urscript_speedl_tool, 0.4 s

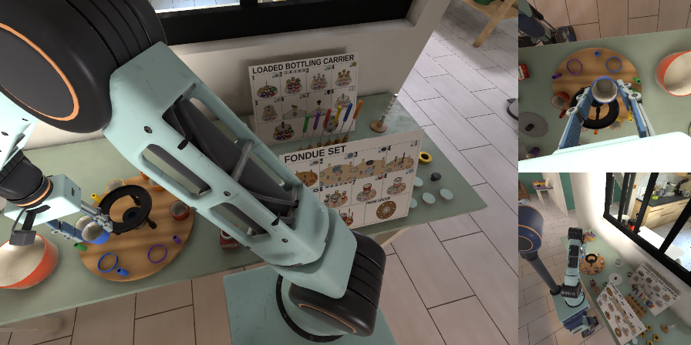R -412 568 218, 1 100 -1, -92 0 -38, 55. Base. Camera 750, 0 83 56, 100 0 0

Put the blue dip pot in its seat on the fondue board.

speedl(in_tool([0.058, 0.077, 0.151, -0.01, -0.02, 0.06]), a=5)
rq_move(170)
set_base([0.000, 0.000, 0.000])
